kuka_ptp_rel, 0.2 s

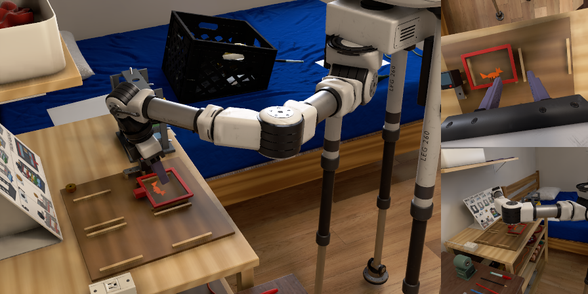R joints -23 95 88 89 72 101 123, 702 -196 117, -25 6 -97, 20 98 1, 48. Torso joints 601. Base. Camera 1240 824 878, -50 -70 -52, -79 61 -5

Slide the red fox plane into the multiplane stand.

PTP_REL {A1 -0.13, A2 0.03, A3 -0.07, A4 0.16, A5 -0.03, A6 -0.01, A7 -0.03}
SET_base({forward 15.1, left -30.2, turn_left -0.79})
